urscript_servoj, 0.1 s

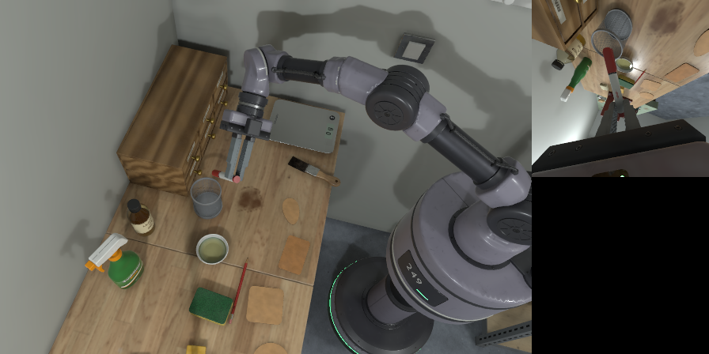R joints 63 64 49 16 108 -8, 466 -417 227, 59 56 -58, -81 36 -47, 15. Torso joints 220. Camera 699 5 1069, -30 -39 -87, -85 52 6
servoj([1.1052, 1.1134, 0.8624, 0.2846, 1.8895, -0.1464])
rq_move(219)
set_torso([0.220])

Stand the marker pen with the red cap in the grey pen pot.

servoj([1.1048, 1.0984, 0.9092, 0.4036, 1.8219, -0.0058])
rq_move(255)
